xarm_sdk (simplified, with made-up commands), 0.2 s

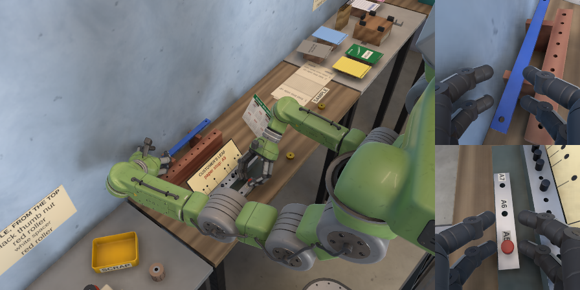R 477 -33 49, 4 70 -71, 100 -6 0, 23, tips 18 -20 146, 18 19 146, -18 20 147, -18 -20 146. L 730 119 128, 36 -74 -57, -93 -33 -17, 30, tips 18 23 147, 18 -23 147, -18 -23 147, -18 23 147. Base. Camera 20 602 1078, 46 -50 -74, -77 -64 -5
right.set_servo_cartesian([476.6, -32.8, 49.5, 179.9, -44.8, 86.8])
right.set_gripper_position(152)
right.move_thumb(18.4, -19.6, 146.2)
right.move_index(18.4, 18.9, 146.3)
right.move_middle(-18.4, 19.7, 146.5)
right.move_ring(-18.4, -20.1, 146.3)
left.set_servo_cartesian([730.1, 118.6, 128.1, -163.6, -53.8, -83.8])
left.set_gripper_position(201)
left.move_thumb(18.4, 23.0, 146.9)
left.move_index(18.4, -22.8, 146.9)
left.move_middle(-18.4, -23.2, 146.5)
left.move_ring(-18.4, 23.0, 146.5)
base.move(0.0, 0.0, 0.0)

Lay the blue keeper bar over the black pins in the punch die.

right.set_servo_cartesian([476.8, -32.2, 50.8, 179.8, -44.8, 86.8])
right.set_gripper_position(167)
right.move_thumb(18.4, -20.5, 146.2)
right.move_index(18.4, 20.4, 146.6)
right.move_middle(-18.4, 20.0, 146.7)
right.move_ring(-18.4, -21.2, 146.3)
left.set_servo_cartesian([729.9, 118.5, 128.3, -163.6, -53.8, -83.8])
left.move_thumb(18.4, 23.1, 146.9)
left.move_index(18.4, -22.9, 146.9)
left.move_ring(-18.4, 23.2, 146.5)
base.move(0.0, 0.1, 0.0)
